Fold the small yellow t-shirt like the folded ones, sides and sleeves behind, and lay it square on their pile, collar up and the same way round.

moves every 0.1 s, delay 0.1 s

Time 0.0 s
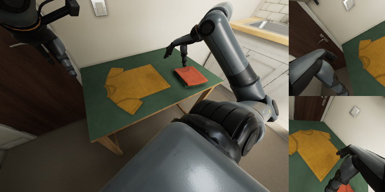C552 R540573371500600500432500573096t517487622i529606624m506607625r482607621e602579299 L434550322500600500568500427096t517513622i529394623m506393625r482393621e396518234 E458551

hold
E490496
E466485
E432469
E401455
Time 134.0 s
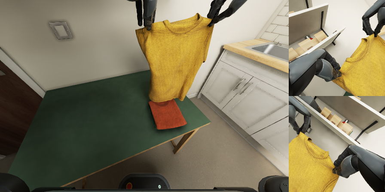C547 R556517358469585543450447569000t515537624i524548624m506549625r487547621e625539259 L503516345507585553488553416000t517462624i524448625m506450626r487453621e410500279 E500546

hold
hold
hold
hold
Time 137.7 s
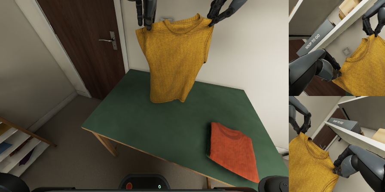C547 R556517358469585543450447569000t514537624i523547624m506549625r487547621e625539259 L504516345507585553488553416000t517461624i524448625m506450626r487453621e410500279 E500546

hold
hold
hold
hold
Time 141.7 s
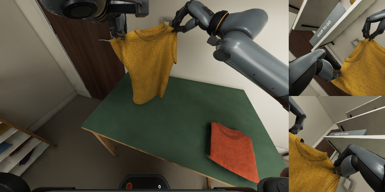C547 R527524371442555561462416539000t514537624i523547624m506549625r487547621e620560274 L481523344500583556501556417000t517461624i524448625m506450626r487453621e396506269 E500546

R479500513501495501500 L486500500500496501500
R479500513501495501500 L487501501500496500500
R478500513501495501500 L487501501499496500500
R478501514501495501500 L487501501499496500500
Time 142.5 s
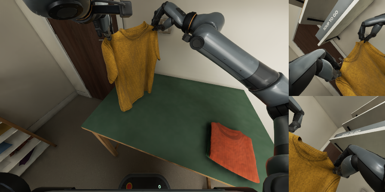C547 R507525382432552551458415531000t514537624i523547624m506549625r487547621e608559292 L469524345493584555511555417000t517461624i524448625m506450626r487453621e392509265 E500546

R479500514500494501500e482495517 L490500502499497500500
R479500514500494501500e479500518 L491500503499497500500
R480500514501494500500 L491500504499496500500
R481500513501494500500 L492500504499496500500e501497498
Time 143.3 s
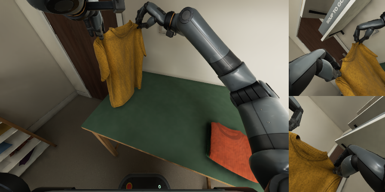C547 R490525393423551538455414523000t514537624i523546624m506549625r487547621e588560307 L461524347488585551520552417000t517461624i524448625m506450626r487453621e391509264 E500546

R484500511500495501500 L496500504499497500500
R486500510500495500500 L496500503499497500500
R487500509500495500500 L496499503499497499500
R487499508500495500500 L497499503
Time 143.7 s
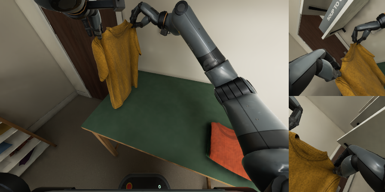C547 R483525398420550532454413519000t514537624i523546624m506549625r487547621e576560311 L460524349486586549523551417000t517461624i524448625m506450626r487453621e392509265 E500546

R488500508500496500500 L498500503499498500500
R490500507500497500500 L498499503
R495500504 L499499502500499500500
R499499501 L500500500500499500500
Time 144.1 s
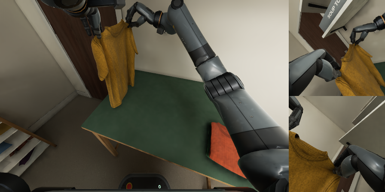C547 R478525401418550527453414516000t514537624i523546624m506549625r487547621e566557313 L459524351485587548526550417000t517461624i524448625m506450626r487453621e393508266 E500546

hold
hold
L500499499
hold
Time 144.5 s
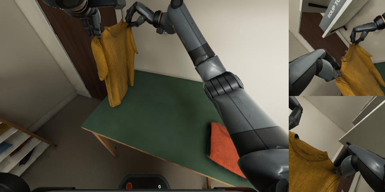C547 R478525401418550527453413516000t514537624i523546624m506549625r487547621e565557314 L458524351485587547526550417000t517461624i524448625m506450626r487453621e393508267 E500546

hold
hold
L501499499
hold
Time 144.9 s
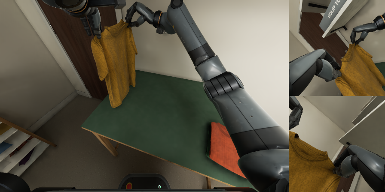C547 R478525401418550527453413516000t514537624i523546624m506549625r487547621e565557314 L459524350485587547526550417000t517461624i524448625m506450626r487453621e393508267 E500546

hold
hold
hold
hold
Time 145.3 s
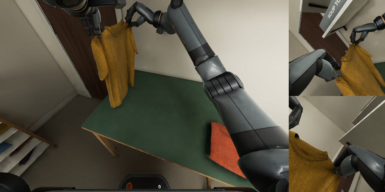C547 R478525401418550527453413516000t514537624i523546624m506549625r487547621e565557314 L459524350485587547526550417000t517461624i524448625m506450626r487453621e393508267 E500546

hold
hold
hold
hold
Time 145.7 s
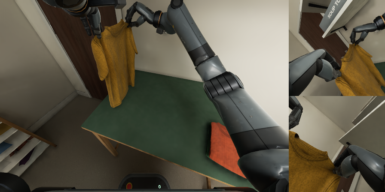C547 R478525401418550527453413516000t514537624i523546624m506549625r487547621e565557314 L459524350485587547526550417000t517461624i524448625m506450626r487453621e393508267 E500546

hold
hold
hold
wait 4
R493504503501499500500 L492503502
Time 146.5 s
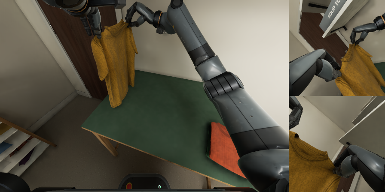C547 R478525401418550527453413516000t514537624i523546624m506549625r487547621e565557314 L459524350485587547526550417000t517461624i524448625m506450626r487453621e393508267 E500546

R486508505 L485508504
R486511505 L485511504
R492513503 L491513503
R503516500 L502516499
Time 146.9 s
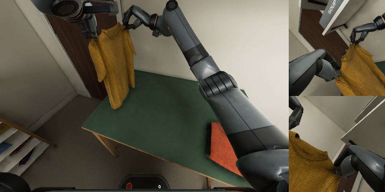C547 R473529403418550527452413515000t514537624i523546624m506549625r487547621e562557314 L454527352485587547527550417000t517461624i524448625m506450626r487453621e391510265 E500546

R511518497 L510518496
R516517495e518513497 L515517495500501500500
R517515494500500499500e520512495 L517515494
R520513493499500498500e521511494 L520513492499501500500
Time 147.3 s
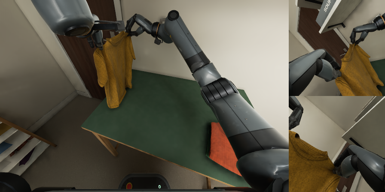C547 R477536401418550527452413515000t514537624i523546624m506549625r487547621e565562313 L458535351485587548526550417000t517461624i524448625m506450626r487453621e391511266 E500546

R523512492499500497500 L523512491498501499500
R526513492499500496500 L525513491497501499500
R526514492499500496500 L525515491497501499500
R525516492499499496500 L524517492498502499500
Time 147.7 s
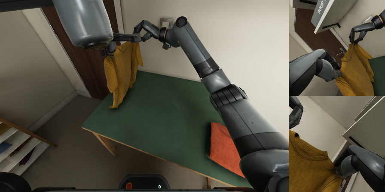C547 R487542398420554527448416517000t514537624i523546624m506550625r487547621e574567310 L468541347487588545525547416000t517461624i524448625m506450626r487453621e395509272 E500546

R524518492498499496500 L523518492498502500500
R524519492498500496500 L523519491498502500500e518494514
R525520491499500495500 L524521491497502499500
R525522491499499495500e519505490 L525522491
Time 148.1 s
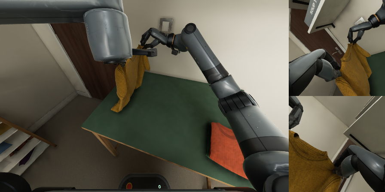C547 R497550395424560525443420518000t514537624i523546624m506550625r487547621e583571306 L478549344488589543523545414000t517461624i524448625m506450626r487453621e402507279 E500546

R525523492498499495500 L525523491498502499500
R525524492498499495500 L525524491498502499500
R525525492498499494500 L524525491497502499500
R526526491498499494500 L524526491497502500500
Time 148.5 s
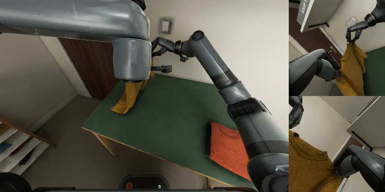C547 R508561391428566523437425520000t514537624i523547624m506550625r487547621e591574301 L489560340490591541522542412000t517461624i524448625m506450626r487453621e411506287 E500546

R526526491498499494500 L525526491498503500500
R526526492498499494500 L525527491498503499500
R525526491498499494500 L525527491497502499500
R525526491498499494500e514501488 L525526491497502499500
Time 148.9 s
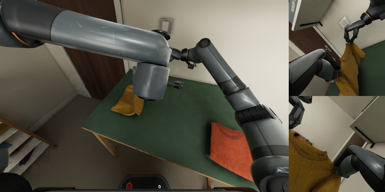C547 R521574387435573520430432521000t514537624i523547624m506550625r487547621e599578295 L501573336492593537519538409000t517461624i524448625m506450626r487453621e425509297 E500546

R526526492498499494500 L526526491497503499500
R526525491498499494500 L526526490497503499500
R526525491498499494500 L525526491497503499500
R525525491498499493500 L525525491497503500500
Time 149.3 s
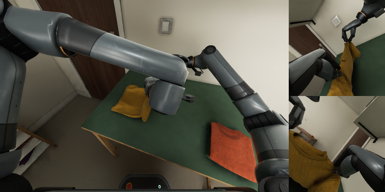C547 R530584384440578518425438522000t514537624i523547624m506550625r487547621e603579291 L511583333494594534516534407000t517461624i524448625m506450626r487453621e434512302 E500546

R524525492498499493500 L525525491496503499500
R524525492498499493500 L524526491495504499500
R524525492498499492500 L523525492495504499500
R523525493498499492500 L523525493495504499500
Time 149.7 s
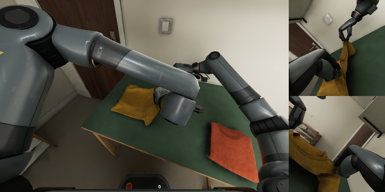C547 R541595380448584515419446522000t514537624i523547624m506550625r487547621e606580286 L522594329496596528512529405000t517461624i524448625m506450626r487453621e446518306 E500546

R523524493498499492500e507496494 L522524493495504499500
R522524493498499493500e507496494 L522524492495503499500
R522523493498499494500 L521523492495503500500
R521522493498499494500 L521522493495503500500
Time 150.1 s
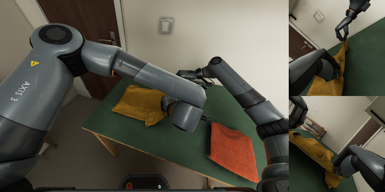C547 R551606377457590512413455523000t514537624i523547624m506550625r487547621e610579283 L532605326498598522508522403000t517461624i524448625m506450626r487453621e455525309 E500546

R520520493498499494500 L521520494496503499500
R520519493499500495500 L520518493497503499500
R520518493499500496500 L519517493497502500500
R519516493499500497500 L519516494498501500500
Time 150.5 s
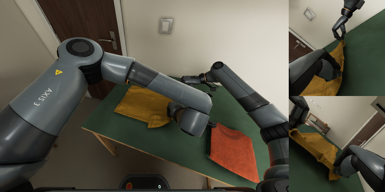C547 R560615374464593509410463523000t514537624i523547624m506550625r487547621e611579280 L541614323499599516504516401000t517461624i524448625m506450626r487453621e463532309 E500546

R518515494 L519515494498501499500
R517514495500500498500 L517514494
R517513495 L516513494
R516510494 L516511495500501500500
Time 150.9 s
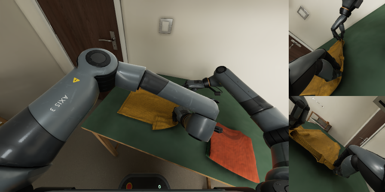C547 R568622371466594509409465523000t514538624i523547624m506550625r487547621e613581278 L549621321500599514504514401000t517461624i524448625m506450626r487453621e470537308 E500546

R516510494 L516509495
R515509495 L515508495
R513507496 L513507495
L508504497
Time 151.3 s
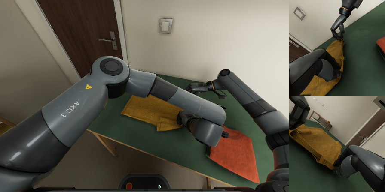C547 R574626369467594509409465523000t514538624i523547624m506550625r487547621e614582276 L555625318500599514503514401000t517461624i524448625m506450626r487453621e477541306 E500546

R502501499
hold
hold
hold
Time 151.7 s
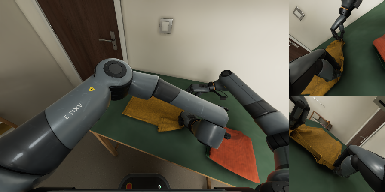C547 R576627369467594509409466523000t514538624i523547624m506550625r487547621e614582275 L557625318500599514503514401000t517461624i524448625m506450626r487453621e480543305 E500546

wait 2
R501499500t507531487i499485493r500501500 Li499518492
R502499500499500499500t505519492i500495497m500498497r499507501 L501499499t502482492i499508496m500502497r499493501
R502499500499500498500t503497499i501514502m500509499r498520502 L502499498t500505499i501490500m500483501r498482501
R502499499500500497500t503480500i502526501m500522500r497529501 L503499498t500520500i502480500m500473501r498475500
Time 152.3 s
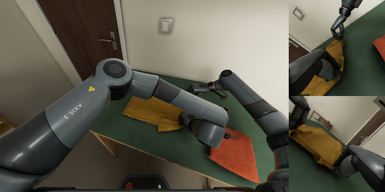C547 R576626369467594508409466523000t514538624i523547624m506551625r487549621e614581275 L557625318500599514503514401000t517461624i524448625m506450625r487451621e480543305 E500546

R503498499500500497500t503477501i502526501m500525500r498520499e503494500 L503499498t499525500i502479499m500479500r498481500
R503499499499500497500t501481500i502517499m500517500r499509498e502493501 L502499498i502483499m500488498r499492499e500507500
R503498499499500497500t500493499i501509499r500503499 L502499498t500508500i501492499m500496498r499494499e498510502
R503499498499499497500i500503499 L502500498i500498500e500509501
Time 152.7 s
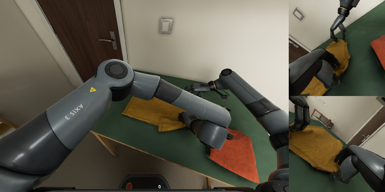C547 R578626368471595507407470524040t517518624i526573625m506575625r485574621e615579275 L558625317500599514503514401040t517482623i526426625m506426625r485428622e480544305 E500546

R503498499499499498500t500501500r500502500 L503499498m500499500e499509501
R502498499499500498500 L503499499t500499500e500509501
R502499499 L502499499e499508501
R502499499500500498500 Le500506501
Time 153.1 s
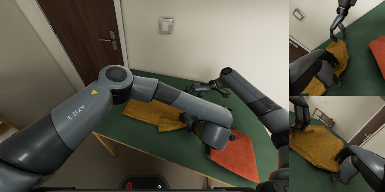C547 R579625368475597506406474523043t517517623i526576624m506576625r485576621e615578275 L559625316500599514503514401044t517483623i526424624m506424624r485424621e480548305 E500546

L500500499
hold
hold
hold
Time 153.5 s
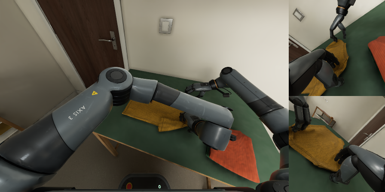C547 R580625368476597506406476523043t517517624i526576624m506576625r485577621e616577275 L560624316500599514503514401043t517483623i526424624m506423624r485424621e479549306 E500546

hold
L500500500
hold
L500500501
hold
L500500500
hold
R500498499 L501495499
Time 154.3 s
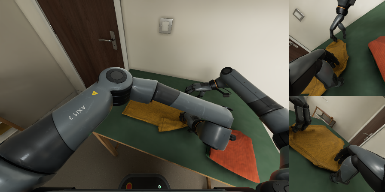C547 R580625368476597506406476523043t517517624i526576624m506576625r485577621e616577275 L560625316500599514503514401043t517483623i526424624m506423624r485424621e479549306 E500546

R501493499499501499500 L502485499
R502489499499502498500 L502477499
R502488499500502498500 L502474499
R503488499500502498500 L501475500
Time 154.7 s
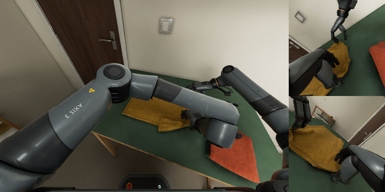C547 R580622367478597505406478525043t517517624i526576624m506576625r485577621e616576274 L561618316500599514503514401043t517483623i526424624m506423624r485424621e479546306 E500546

R503486499499502498500 L499479501e495493502
R503485499499502498500 L496482504499500500500
R503486499500503498500 L491483506498500500500
R502486499500504498500 L485482510497500500500
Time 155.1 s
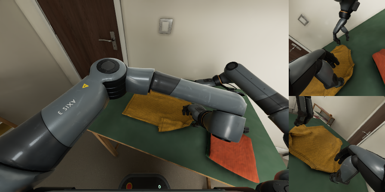C547 R582616367481598505406481528043t517517624i526576624m506576625r485577621e618573273 L560609317500599513503513401043t517483623i526424624m506423624r485424621e477543306 E500546

R501486499499506498500 L480482514497501500500
R500486499498508498500 L474483519497501500500
R500487499498511498500 L468483522
R500486499499512498500 L463484526497500500500
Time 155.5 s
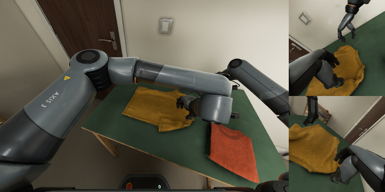C547 R582611366485599505409484538043t517517624i526576624m506576625r485577621e620570270 L550601323500600509502509400043t517483623i526424624m506423624r485424621e466538310 E500546

R500486499499513497500 L460486528497501501500
R499486498498514498500 L457488530497501501500e450499503
R499487498498514498500 L456489531497501500500
R500488498499514498500e506481488 L456492532497500500500
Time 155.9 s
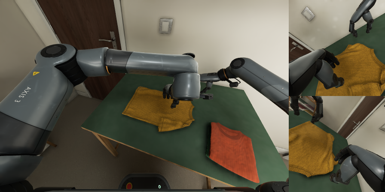C547 R582605366489599505418488556043t517517624i526576624m506576625r485577621e624564265 L532595335500600504500504400043t517483623i526424624m506423624r485424621e446536312 E500546

R499489498499514498500 L457495531497500500500
R499489498498514497500 L460497529497501500500
R499490498498514497500 L463498528
R499491498499515498500 L465500526500501501500
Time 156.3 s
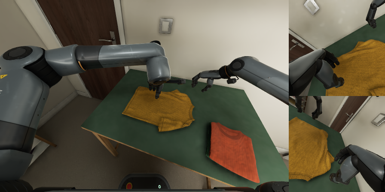C547 R582600365495600505432493573043t517517624i526576624m506576625r485577621e626556261 L514593348501600500499500400043t517483623i526424624m506423624r485424621e427536309 E500546

R499492497499515499500 L466500526
R498493497499515499500 L466500525500501500500
R497494497498515499500 L466500526
R495495496499515500500 L467500526500501500500
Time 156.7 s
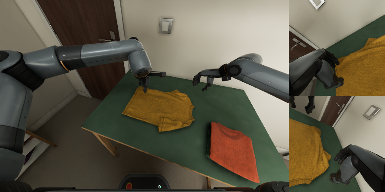C547 R582597364498600504450496586043t517517624i526576624m506576625r485577621e626551258 L499593359500600500498500400043t517483623i526424624m506423624r485424621e415537305 E500546

R494495496499515500500 L469500525
R495495496499514500500 L470500523
R494495496499514500500 L471500522500501500500
R494497496499513499500 L472500522
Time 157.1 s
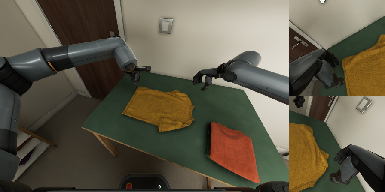C547 R580594362498600502470497595043t517517624i526576624m506576625r485577621e627548256 L485593370500600500496500400043t517483623i526424624m506423624r485424621e407539301 E500546

R494497496499512499500 L474500521
R494497496499511500500 L476500519501501500500
R494498496499510500500 L478500517
R495499496499509500500 L480500516
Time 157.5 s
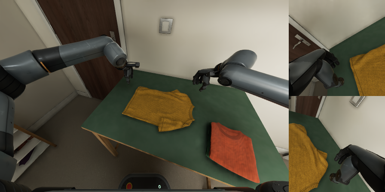C547 R577593360500600501489499599043t517517624i526576624m506576625r485577621e626548257 L473593379500600500495500400043t517483623i526424624m506423624r485424621e402541298 E500546

R495499497499508500500 L482500515500500500500
R496499498500506500500 L487501511
L494500505
hold
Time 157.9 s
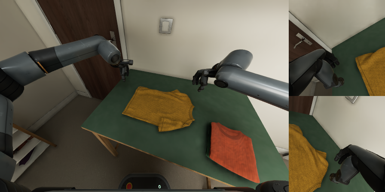C547 R575593359500600500497500600043t517517624i526576624m506576625r485577621e626549258 L468593384500600500495500400043t517483623i526424624m506423624r485424621e402542297 E500546

hold
hold
hold
R498501504500497500500t500503500i500498500m500497500r500497500 L502503502t500497500i500502500m500502500r500503500
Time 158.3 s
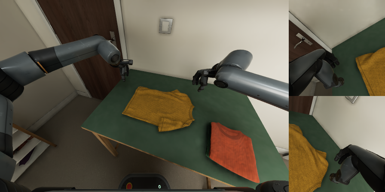C547 R575593359500600500497500600043t517517624i526576624m506576625r485577621e626549258 L468593384500600500495500400043t517483623i526424624m506423624r485424621e401542297 E500546

R497502508499494500500i500499500m500499500r500496500 L504505503t500495500i500504500m500505500r500505500
R497503511499492500500t501510499i500495500m500497500 L506507504500501500500i500504500
R497503513500491500500t500502500i500497500 L506507505t500496500i500504500m500504500r500503500
R496503513500490500500t500506499i500497500m500497499 L507508505t500495500m500501500
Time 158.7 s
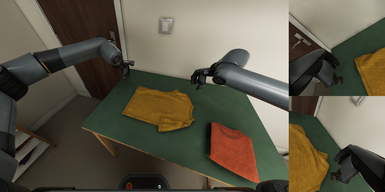C547 R574594363500600499488501599034t517523623i526573624m506574625r485573621e626552261 L470595385500600500494500400035t517479623i526427624m506428624r485428621e403542298 E500546

R495504514500489500500t499498500i500500501m500499500 L508509505t500499500m500501500
R495505515501488500500 L508510506t500497500i500502500m500501500
R495506516500487500500 L509510507500501500500t500501500i500501500
R495507516500487500500i500500499 L510510507
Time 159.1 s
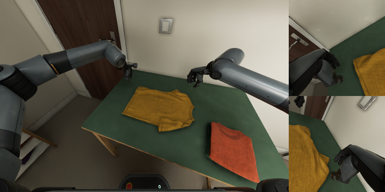C547 R572596369500600500471500596033t517523623i526572625m506572625r485573621e624557267 L473599388500600500494500400030t517476623i526430624m506429624r485429621e406544301 E500546

R495509516500486500500 L510511507
R495509516500486500500 L510512507500501500500
R495509516500485500500 L510512508
R495511516500485500500 L511512508
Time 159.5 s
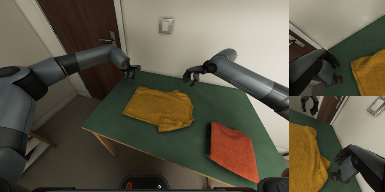C547 R569600377500600499449501586034t517522623i526572624m506572625r485573621e619563276 L478605392500600500492500400031t517477623i526430624m506430624r485429621e412548305 E500546

R494511515500485500500 L511512508500501500500
R494511514501485500500 L510512507
R494511513501486500500 L510512507
R494513512500487500500 L510511508501501500500
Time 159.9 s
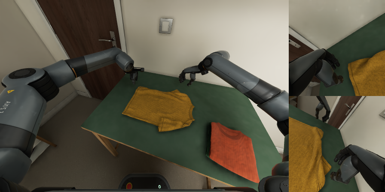C547 R567604383500600500433500574034t517522623i526572624m506572625r485573621e615566282 L482609395500600499491499400031t517477623i526430624m506430624r485429621e416550307 E500546

R495514512500487500500 L511511508
R495514511500488500500 L510511507
R495515510500488500500 L509510506
R496515509500489499500 L508509506500501500500
